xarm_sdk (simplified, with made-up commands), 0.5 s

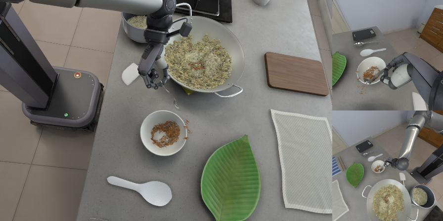R 588 -276 195, 57 -38 -73, -73 -64 -24, 0, tips 15 32 90, 16 42 91, 5 38 52, -8 37 47. Camera 548 -543 682, 11 37 -92, 98 9 15
arm.set_servo_cartesian([588.0, -276.3, 195.3, -162.1, -39.8, -60.4])
arm.set_gripper_position(0)
arm.move_thumb(14.9, 31.6, 90.4)
arm.move_index(16.1, 41.8, 91.1)
arm.move_middle(5.5, 38.4, 52.1)
arm.move_ring(-8.3, 36.7, 46.6)

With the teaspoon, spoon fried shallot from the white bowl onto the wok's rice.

arm.set_servo_cartesian([561.6, -339.9, 135.6, -161.4, -41.4, -71.7])
arm.move_thumb(16.3, 39.3, 86.9)
arm.move_index(18.1, 35.0, 86.6)
arm.move_middle(5.5, 38.5, 52.1)
arm.move_ring(-8.3, 36.2, 47.0)
